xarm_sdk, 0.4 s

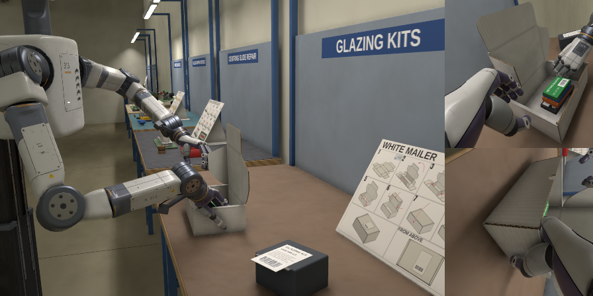R 544 -49 25, 61 2 -79, -14 99 -8, 4, tips 15 36 124, 21 54 125, 5 55 124, -12 54 121, -27 53 109. L 470 204 142, 11 -48 -87, -83 43 -34, 39, tips 15 -20 124, 21 -74 125, 4 -74 125, -12 -74 122, -27 -76 109. Base. Camera 522 -1240 480, 2 98 -18, 100 -3 -3
right.set_servo_cartesian([543.7, -49.2, 25.1, -174.1, 37.2, -168.5])
right.set_gripper_position(33)
right.move_thumb(14.5, 35.6, 123.8)
right.move_index(21.3, 54.2, 124.5)
right.move_middle(4.5, 54.5, 123.9)
right.move_ring(-12.2, 54.2, 121.2)
right.move_little(-27.2, 52.7, 108.7)
left.set_servo_cartesian([470.4, 204.4, 141.8, -158.8, -20.5, -125.2])
left.set_gripper_position(341)
left.move_thumb(15.1, -20.4, 124.2)
left.move_index(21.1, -73.9, 125.3)
left.move_middle(4.2, -73.8, 125.4)
left.move_ring(-12.2, -73.9, 121.8)
left.move_little(-27.5, -76.3, 109.3)
base.move(0.0, 0.0, 0.0)

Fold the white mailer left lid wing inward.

right.set_servo_cartesian([542.7, -47.7, 14.6, -174.2, 36.3, -168.3])
right.set_gripper_position(4)
right.move_thumb(18.4, 62.1, 112.0)
right.move_index(20.0, 41.1, 119.3)
right.move_middle(4.7, 49.7, 121.6)
right.move_ring(-12.0, 52.4, 120.5)
right.move_little(-27.0, 52.8, 108.4)
left.set_servo_cartesian([466.9, 197.0, 135.2, -161.1, -5.2, -133.7])
left.set_gripper_position(290)
left.move_thumb(15.1, -25.8, 123.6)
left.move_index(21.1, -71.4, 124.8)
left.move_middle(4.2, -71.9, 124.9)
left.move_ring(-12.2, -71.9, 121.8)
left.move_little(-27.5, -74.3, 109.3)
